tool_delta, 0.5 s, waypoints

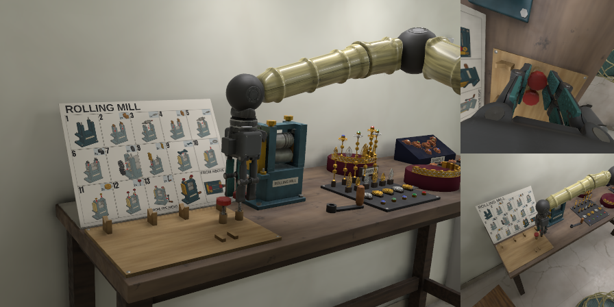R 36 328 1075, 0 100 0, 55 0 -83, 33. Base. Camera 400, 1 22 98, 100 -4 0

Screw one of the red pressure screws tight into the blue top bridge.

R517494357500501481467 B500500500
